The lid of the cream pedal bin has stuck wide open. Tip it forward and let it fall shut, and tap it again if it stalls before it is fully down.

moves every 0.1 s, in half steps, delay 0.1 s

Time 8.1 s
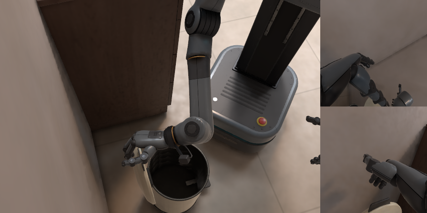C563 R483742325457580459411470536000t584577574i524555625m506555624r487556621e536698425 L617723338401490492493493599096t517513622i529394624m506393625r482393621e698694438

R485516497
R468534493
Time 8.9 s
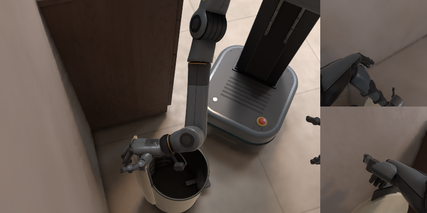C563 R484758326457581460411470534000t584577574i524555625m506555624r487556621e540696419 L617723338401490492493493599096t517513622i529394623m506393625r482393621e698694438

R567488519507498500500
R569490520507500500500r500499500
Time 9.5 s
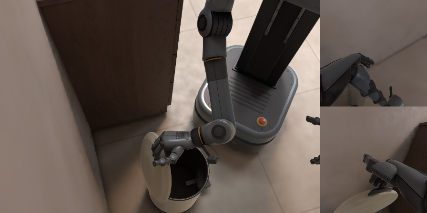C563 R509758333458584467410467529000t584577574i524555625m506555624r487555621e548703428 L617723338401490492493493599096t517513622i529394624m506393625r482393621e698694438

R571516519e512504505
R548512514504500500500r500501500e503500501
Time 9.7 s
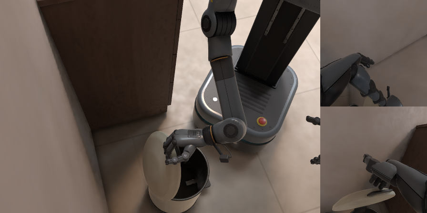C563 R518760336458585469410466528000t584577574i524555625m506555624r487553620e550704429 L617723338401490492493493599096t517513622i529394623m506393625r482393621e698694438

R523506507504500500500
hold
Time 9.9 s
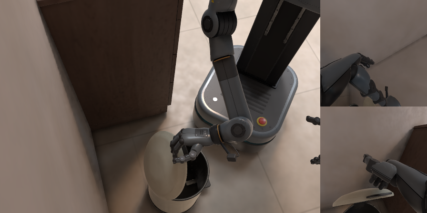C563 R521761337458585470410465527000t584577574i524555625m506555624r487554620e550704429 L617723338401490492493493599096t517513622i529394623m506393625r482393621e698694438

hold
Rr500501500
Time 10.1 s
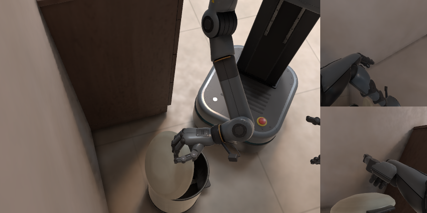C563 R521761337458586470410465527000t584577574i524555625m506555624r487555621e550704429 L617723338401490492493493599096t517513622i529394623m506393625r482393621e698694438

hold
hold
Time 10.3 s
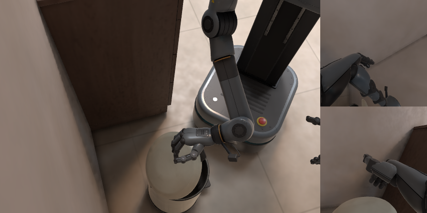C563 R521761337458586470410465527000t584577574i524555625m506555624r487555621e550704429 L617723338401490492493493599096t517513622i529394624m506393625r482393621e698694438

hold
hold
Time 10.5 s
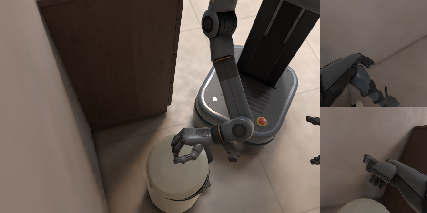C563 R521761337458586470410465527000t584577574i524555625m506555624r487556621e550704429 L617723338401490492493493599096t517513622i529394623m506393625r482393621e698694438

hold
hold
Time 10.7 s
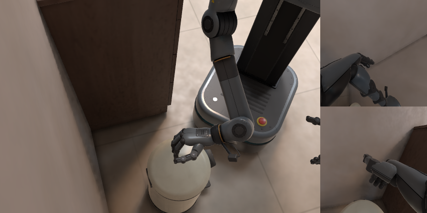C563 R521761337458586470410465527000t584577574i524555625m506555624r487556621e550704429 L617723338401490492493493599096t517513622i529394623m506393625r482393621e698694438

hold
R511474498498500501500t499493508i501507500m500507500r499507500
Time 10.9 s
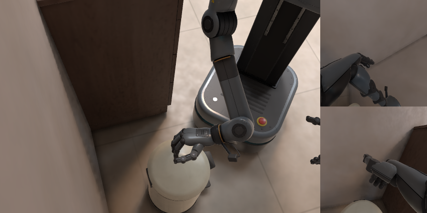C563 R521761337458586470410465527000t584577574i524555625m506555624r487556621e550704429 L617723338401490492493493599096t517513622i529394623m506393625r482393621e698694438

R522446494t492478525i501513500m500513500r499509500
R533422493498500504500t476463538i502517500m500518500r499514500
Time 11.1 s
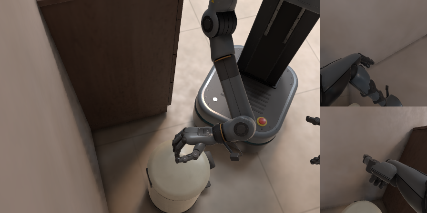C563 R523755336458585470410465527000t583570583i525561624m506561624r486561621e550704430 L617723338401490492493493599096t517513622i529394623m506393625r482393621e698694438

R539408491497500506500t451452540i502518500m500519500r499515501
R541402490497500506500t444453527i502518500m500518500r498518501e499496491
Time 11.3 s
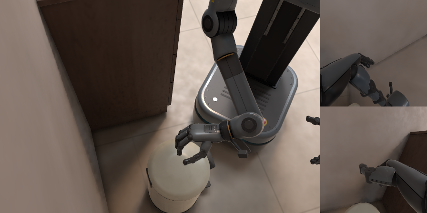C563 R527745335456584468411464528013t563543611i526572625m506573624r485569621e551705430 L617723338401490492493493599096t517513622i529394624m506393625r482393621e698694438

R541404490496500505500t457460512i502518500m500518500r498521500e494492482
R533424493498500504500t478470502i502518500m500518500r498518501e494490482
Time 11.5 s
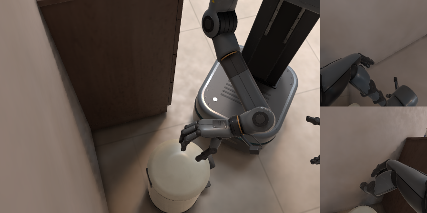C563 R532734334454583467412462528051t528516624i527583625m506584624r484581622e550704429 L617723338401490492493493599096t517513622i529394624m506393625r482393621e698694438

R520448495t489476499i502518500m500518500r498518499e494490482
R510474497t495480498i502516499m500518500r498519499e494494490
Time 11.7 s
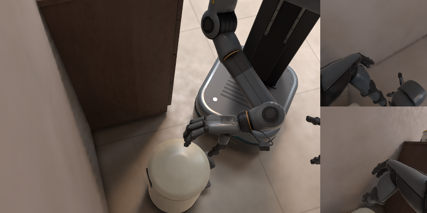C563 R534728334454582467412462528079t520500624i528595625m506595625r483592622e549703427 L617723338401490492493493599096t517513622i529394623m506393625r482393621e698694438

Rm500512500
Ri501505499
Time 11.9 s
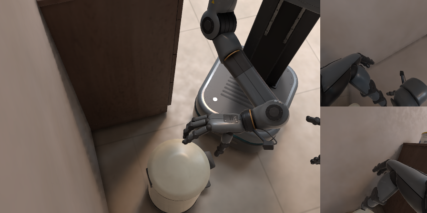C563 R534727334454582467412462528096t517488622i529604624m506605625r482604621e549703427 L617723338401490492493493599096t517513622i529394623m506393625r482393621e698694438

hold
hold
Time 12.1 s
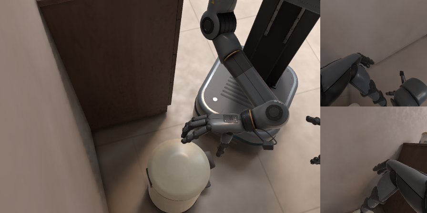C563 R534727334454582467412462528096t517487622i529606623m506607625r482607621e549703427 L617723338401490492493493599096t517513622i529394624m506393625r482393621e698694438

hold
hold
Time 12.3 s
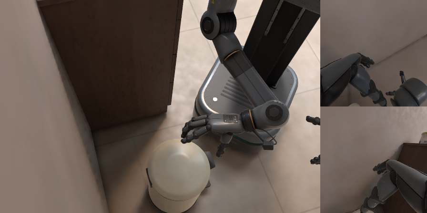C563 R534727334454582467412462528096t517487622i529606623m506607625r482607621e549703427 L617723338401490492493493599096t517513622i529394623m506393625r482393621e698694438

hold
hold
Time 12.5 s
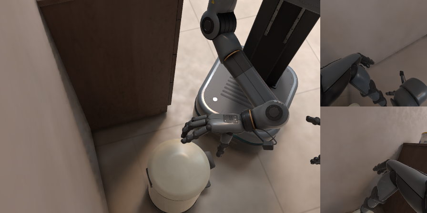C563 R534727334454582467412462528096t517487622i529606623m506607625r482607621e549703427 L617723338401490492493493599096t517513622i529394623m506393625r482393621e698694438

hold
hold
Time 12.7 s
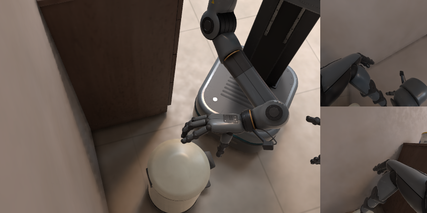C563 R534727334454582467412462528096t517487622i529606623m506607625r482607621e549703427 L617723338401490492493493599096t517513622i529394623m506393625r482393621e698694438

done
